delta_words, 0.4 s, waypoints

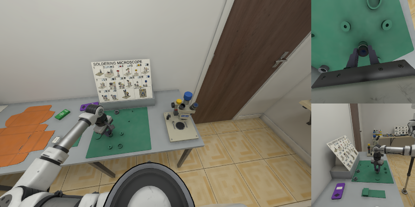R -313 634 347, 0 100 0, -29 0 -96, 29. Base. Camera 679, 0 72 70, 100 0 0

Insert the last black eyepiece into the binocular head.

R right 5 up 32 cw 1 close 29 B500500500
